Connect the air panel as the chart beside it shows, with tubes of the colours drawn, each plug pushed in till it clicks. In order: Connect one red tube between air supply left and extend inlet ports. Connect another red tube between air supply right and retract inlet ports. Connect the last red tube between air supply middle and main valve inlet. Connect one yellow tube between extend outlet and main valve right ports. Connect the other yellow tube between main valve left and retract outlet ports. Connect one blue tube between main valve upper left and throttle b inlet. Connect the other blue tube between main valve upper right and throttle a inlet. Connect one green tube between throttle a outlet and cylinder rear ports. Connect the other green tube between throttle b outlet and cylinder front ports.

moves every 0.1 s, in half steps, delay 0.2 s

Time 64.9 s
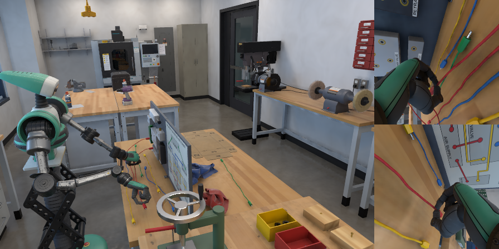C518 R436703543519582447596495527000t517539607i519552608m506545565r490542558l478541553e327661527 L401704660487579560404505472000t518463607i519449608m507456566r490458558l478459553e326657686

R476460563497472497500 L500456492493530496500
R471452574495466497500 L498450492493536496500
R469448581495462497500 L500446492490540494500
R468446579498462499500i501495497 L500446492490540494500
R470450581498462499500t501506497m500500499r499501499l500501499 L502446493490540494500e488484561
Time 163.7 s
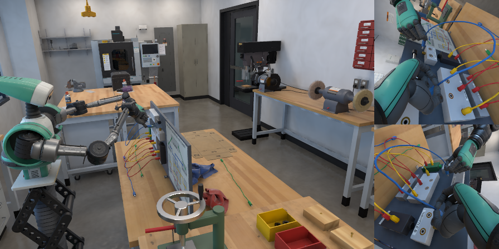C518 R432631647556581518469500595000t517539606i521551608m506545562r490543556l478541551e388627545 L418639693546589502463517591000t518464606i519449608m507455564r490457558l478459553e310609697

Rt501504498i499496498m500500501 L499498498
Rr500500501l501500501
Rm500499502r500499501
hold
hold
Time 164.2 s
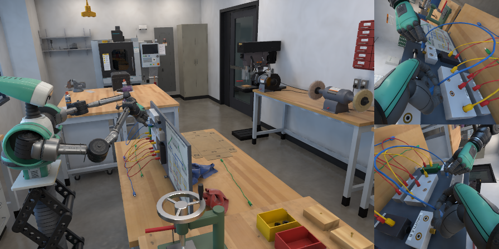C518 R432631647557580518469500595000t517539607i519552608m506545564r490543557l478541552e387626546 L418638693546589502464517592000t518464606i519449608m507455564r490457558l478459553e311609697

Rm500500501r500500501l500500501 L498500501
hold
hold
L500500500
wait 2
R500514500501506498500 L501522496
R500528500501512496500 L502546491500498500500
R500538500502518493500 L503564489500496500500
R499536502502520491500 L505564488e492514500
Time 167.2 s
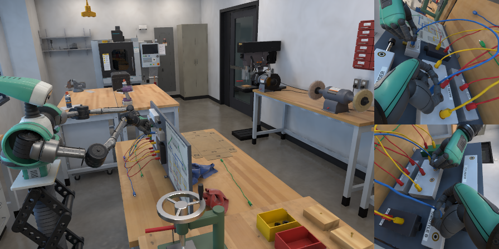C518 R436645649567574505492500600000t517539606i519551608m506545563r490543557l478541552e385633547 L423662690546589504460517590000t518462606i520450607m507455564r490457557l478458552e314617695

R528508505 L526504511
R530506504 L529502515
R537510504 L533504516
R541512505 L536506517t501486493
R543512505 L538506518
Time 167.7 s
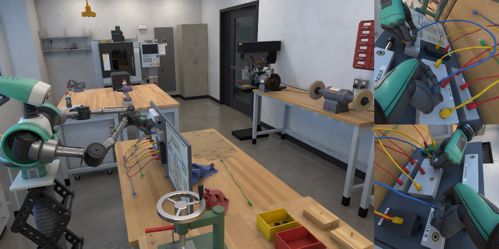C518 R437645649567574505492500600000t517539605i519551607m506545563r490543556l478542551e384632548 L424662691546589503460517590000t518462605i520451607m507455563r489457556l478458551e318618693

R545512504 L536510517
R547512504 L534508518
L536510517
R538512502 L529508515
R527510499 L519506509
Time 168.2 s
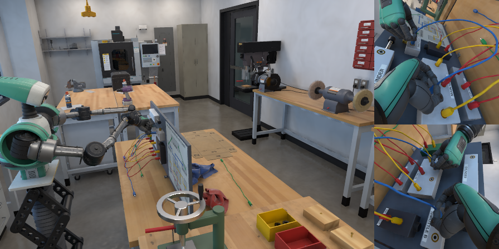C518 R438645649567574506491500600000t518539604i520551606m506545563r490543556l478542551e384631549 L425662691546589503461517590000t518462605i520451606m507455563r489457556l478458551e320618692

R516508498 L510504506
R507506496 L500500500
R503504495 L498500499e481492507
R501500496 L495498497e487490506
R501498496 Lt501487493i503512492
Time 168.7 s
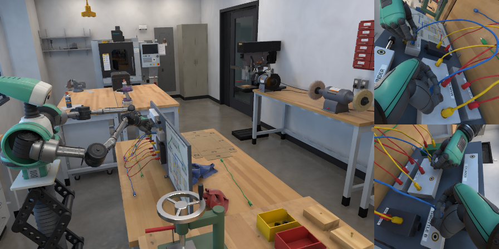C518 R438645649567574505492500600000t517539605i519551607m506545563r490543556l478542551e385633547 L425662691546588504460517590000t518462606i519451607m507455563r489457556l478458551e315618694

L497500497t501490495i502509494
Li502510493
Lt501488494i502511492
Rt502513492i502488492 Lt501487493i503512491
Rt503514491i503487491 Lt502485492i503513490
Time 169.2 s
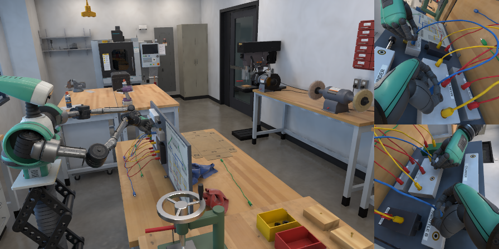C518 R438645648567574505492501600000t517539606i519551608m506545563r490543556l478542551e385633547 L425662691546589504460517590000t518462606i520450608m507455563r489457556l478458551e315617695

Rt502512493i502489493
Rt501509495i501492495
hold
Rt501507497i501494497
hold
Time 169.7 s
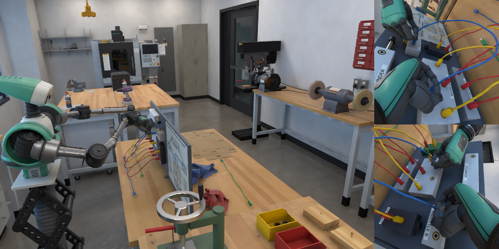C518 R438645648567574505492501600000t518539606i521551608m506545563r490543556l478542551e385633547 L425662691546589504460517590000t518462606i519450608m507455563r489457556l478458551e315617695

hold
Ri499494496
R500500500t501508496i499493496 Lt502483490i504516488
R504500501t501509495i500492495 Lt502482488i504517486
R511500501t502511494i502490494 L498502499
R517502502t502513493i502489493 L499502498t502481488
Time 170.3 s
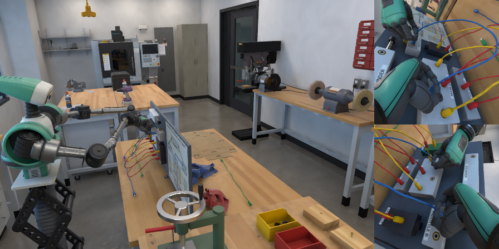C518 R437645649567574505492501600000t517539606i519551608m506545563r490543556l478542551e385633547 L425662691546589504460517590000t518462607i519450608m507455563r489457556l478458551e315617695

R522502504t502515491i502487491 L502504499
R528504505t502516490i502486490 L504504499
R532504504t503518490i503485490 L504506501i504518485
R538504502500502500500i503484490 L506506500
R542506503t502519490
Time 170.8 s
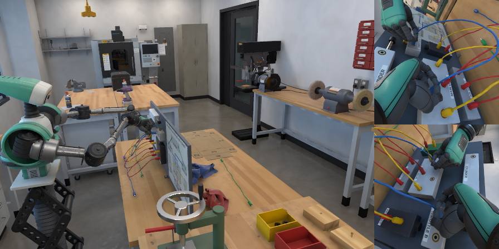C518 R438645649567574505492501600000t518539604i520551606m506545563r490543556l478542551e384632548 L424662691546588504460517590000t518461607i519450608m507455563r489457556l478458551e316617694

R544506502 L507508502
R540506501 L507508502
L509508502
hold
R531504500i503486491 L506506500
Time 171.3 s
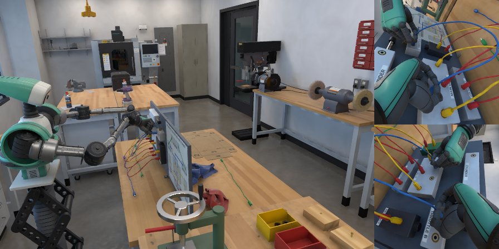C518 R439645650567574505492500600000t518538604i520549606m506545563r490543556l478542551e384631549 L425662691547588504460517590000t518461607i519450608m507455563r489457556l478458551e316617694

R520502497 L504504499
R507500496 L502504499
R498500494 L498502499
R494498493i503485489 L495500497
R495498495 Lt502484489i504516487
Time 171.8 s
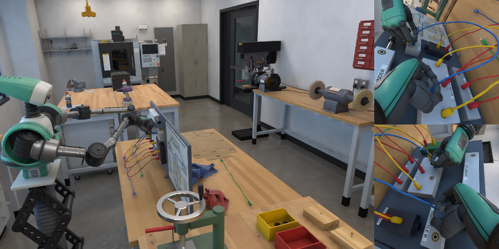C518 R439645649567574505493500600000t518539606i520550607m506545563r490543556l478542551e385632548 L425662691546589503460517590000t518461607i519450608m507455563r489457556l478458551e315617694

R495498497t502517490i503486490 Lt502482488i504517486
Rt502515491i503487491 Li504518486
Rt502516490i503486490
Rt503518488i504484488
Rt503519487i504483487
Rt502516489i503486489m500499501r500500501l501499501 Lt502484490i503515488m499500501r500501501l501500501
R498498499t501506495i501497495m500498504r500498504l501498503 L499498498t501494495i501503495m499501505r501502503l501501504
Rt500495500i499508499m500500506r500498508l501497506 Lt500504499i499491499m499499507r500501505l501502506
R500498500t500491501i498511500m500499506r500498508l501498507 L499498498t499508501i498488500m500501509r500502508l501502507
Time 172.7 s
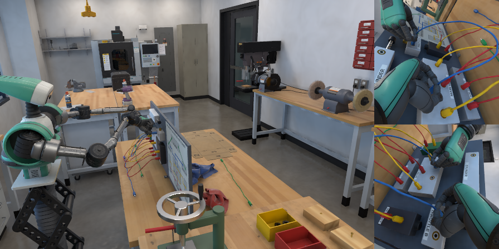C518 R438645649567574504493501600000t517540606i519551608m506545563r490543556l478542551e385632547 L425662691546589503460517590000t518461607i520450608m506455563r490457557l478458551e315617695

R492484502t501490502i499511501m500500504 L493484498t500509501i498487501
R482466501t501493501r500499503l500500503 L482464497i499493501m500501504r500501504l501501503
R472460489502506499500t500498500i500502500m500500502 L478456496502494499500t500502500i500498500m500500502r500500502l500500501
R471472469502516501500m500500504l500500501 L479466491504484501500t500499500i500501500
R469492446502526501500t500501500i500499500e507516465 L484480488507472502500
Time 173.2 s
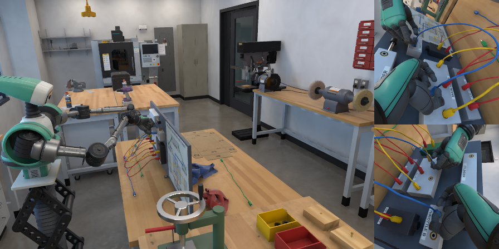C518 R436641649567574504493500600009t518530607i518564608m506544570r490540565l479539559e385631547 L423658690546589504459517590009t518470606i518436608m506456573r490460565l479461559e311615696

R470508429502532501500 L487488485509464502500
R470522423502536501500 L491490484510462499500
R471534425503536503500 L491494484510462499500
R473542431503538503500 L491494484508460500500
R477550438501538504500 L491494484509460502500
